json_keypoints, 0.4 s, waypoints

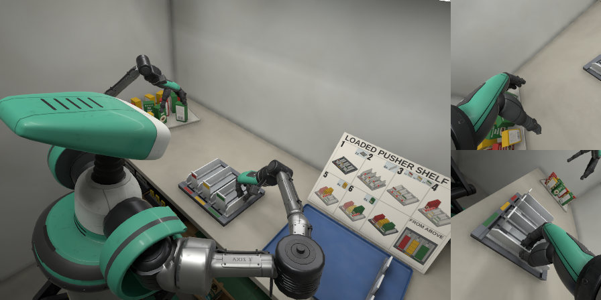R 481 -88 52, 1 4 -100, -12 99 3, 0, tips 16 39 124, 24 53 126, 7 52 125, -10 43 56, -22 42 51. L 481 377 228, 0 0 -100, -100 0 0, 96, tips 15 12 123, 21 -106 124, 4 -106 125, -12 -107 122, -28 -104 102. Base. Camera -44 -524 772, 55 58 -60, 75 -65 6
{"right": {"points": [479.4, -92.5, 172.4, 481.8, -98.1, 52.1, 479.5, -78.2, 52.8], "thumb": [15.8, 38.8, 124.4], "index": [24.1, 53.2, 126.0], "middle": [6.5, 52.5, 124.9], "ring": [-9.9, 43.0, 55.7], "little": [-21.6, 41.7, 51.4]}, "left": {"points": [480.8, 377.0, 347.9, 422.7, 376.9, 228.0, 538.7, 376.9, 227.9], "thumb": [15.1, 12.0, 123.1], "index": [21.1, -105.7, 124.2], "middle": [4.0, -106.2, 125.3], "ring": [-12.5, -106.9, 121.5], "little": [-28.1, -104.4, 102.2]}, "base": [0.0, 0.0, 0.000]}

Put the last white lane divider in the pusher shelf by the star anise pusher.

{"right": {"points": [478.7, -90.4, 159.9, 481.3, -98.1, 39.8, 479.0, -78.2, 40.1], "thumb": [21.0, 73.1, 106.1], "index": [20.0, 37.2, 118.5], "middle": [4.6, 38.5, 117.6], "ring": [-10.3, 42.5, 55.9], "little": [-21.0, 41.2, 51.7]}, "left": {"points": [481.2, 377.3, 347.7, 423.1, 377.2, 227.7, 539.1, 377.3, 227.6]}}
